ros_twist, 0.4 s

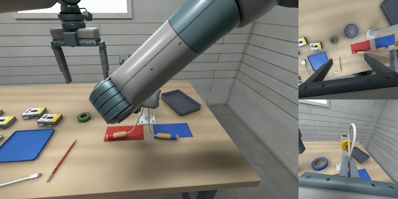R 596 19 216, 88 -21 -42, -24 -97 0, 5. L 609 236 259, 0 0 -100, 0 -100 0, 128. Camera 145 4 468, 85 2 -53, 2 -100 0

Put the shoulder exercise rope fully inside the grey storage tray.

right_twist: {linear: {x: -0.011, y: -0.001, z: 0.047}, angular: {x: 0.11, y: 0.14, z: 0.00}}
right_gripper: {position: 0.000}
left_twist: {linear: {x: 0.000, y: 0.000, z: 0.000}, angular: {x: 0.00, y: 0.00, z: 0.00}}
left_gripper: {position: 0.128}
